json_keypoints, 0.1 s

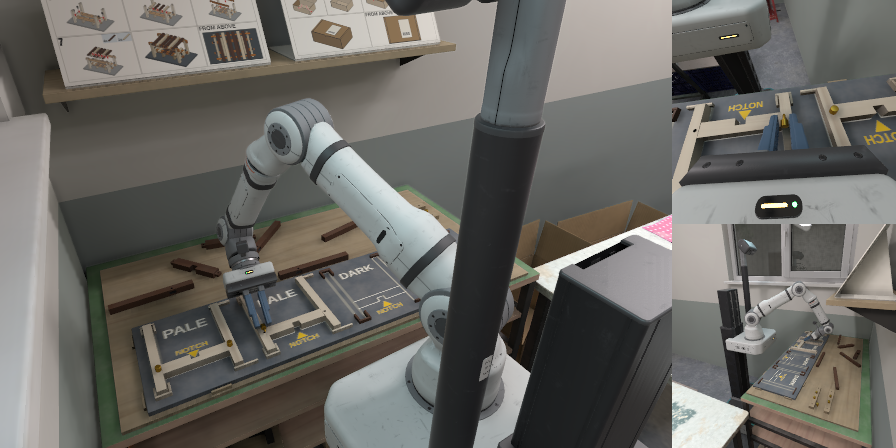R 426 205 56, -81 10 -58, 12 99 0, 15. Base. Camera -311 446 751, 74 -43 -51, -51 -86 -1
{"arm": {"points": [523.1, 193.5, 125.4, 424.0, 188.0, 55.8, 428.3, 222.6, 55.7]}, "base": [0.0, 0.0, 0.000]}

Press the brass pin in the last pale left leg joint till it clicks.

{"arm": {"points": [523.1, 193.5, 125.1, 425.0, 195.4, 55.3, 427.5, 215.3, 55.2]}}
